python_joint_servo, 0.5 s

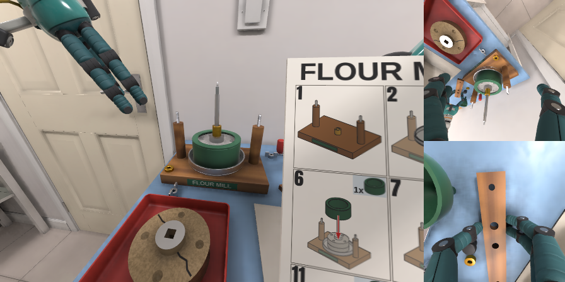R joints 101 85 -123 106 -83 50 34, 395 -411 837, -1 -1 -100, -100 1 1, 38, tips 0 -28 146, 12 27 147, -12 27 147. L joints 106 61 -86 104 -73 57 85, 488 62 1037, 16 -40 -90, 93 37 0, 126, tips 0 82 141, 12 -81 142, -12 -81 142. Torso joints 478. Base. Head -14 24. Camera 198 -23 1066, 88 -23 -41, -25 -97 0
right.servo_j([1.757, 1.491, -2.147, 1.857, -1.453, 0.866, 0.600])
right.gripper.move(0.038)
right.move_thumb(0.000, -0.028, 0.146)
right.move_index(0.012, 0.027, 0.147)
right.move_middle(-0.012, 0.027, 0.147)
left.servo_j([1.856, 1.068, -1.506, 1.818, -1.271, 0.989, 1.476])
left.gripper.move(0.126)
left.move_thumb(0.000, 0.082, 0.141)
left.move_index(0.012, -0.081, 0.142)
left.move_middle(-0.012, -0.081, 0.142)
torso.move(0.478)
base.move(0.000, 0.000, 0.000)
head.move(-0.250, 0.420)

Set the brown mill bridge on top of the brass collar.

right.gripper.move(0.019)
right.move_thumb(0.000, 0.007, 0.129)
right.move_index(0.012, -0.001, 0.136)
right.move_middle(-0.012, -0.001, 0.136)
left.move_index(0.012, -0.081, 0.143)
